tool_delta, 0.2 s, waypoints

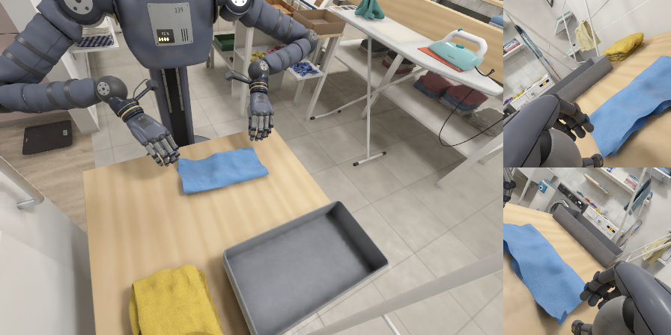R -179 527 449, 31 93 -19, 73 -36 -59, 27, tips 15 26 124, 21 68 125, 4 68 125, -13 69 122, -28 71 109. L 65 532 573, -4 90 -43, -15 42 90, 31, tips 15 -24 124, 21 -69 125, 4 -70 125, -13 -70 121, -28 -72 109. Base. Camera 1389, 9 77 63, 99 -12 0

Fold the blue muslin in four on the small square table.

R497509496507504485499t500499500i500501500m499499500r500500500l500500500 L501495496499502507501t500500500i500500500m500500500r500500500l500500500 B500500500
